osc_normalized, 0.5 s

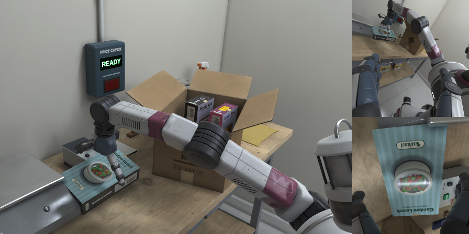R 743 -535 113, 10 -20 -97, 65 -72 22, 126, tips 0 -101 126, 23 99 131, 0 98 131, -23 101 129. L 458 72 217, -1 -99 -11, -92 -3 40, 126, tips 0 76 145, 23 -74 147, 0 -74 147, -23 -74 147. Camera 651 402 708, -14 -91 -40, -99 13 7

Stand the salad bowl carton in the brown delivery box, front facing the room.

[0.051, -0.044, -0.143, -0.016, 0.002, 0.006, -1.00, 0.000, 0.027, 0.029, 0.000, -0.063, 0.043, 0.000, -0.060, 0.040, 0.000, -0.072, 0.043, 0.000, 0.000, 0.000, 0.000, 0.000, 0.000, -1.00, 0.000, 0.000, 0.000, 0.000, 0.000, 0.000, 0.000, 0.000, 0.000, 0.000, 0.000, 0.000]
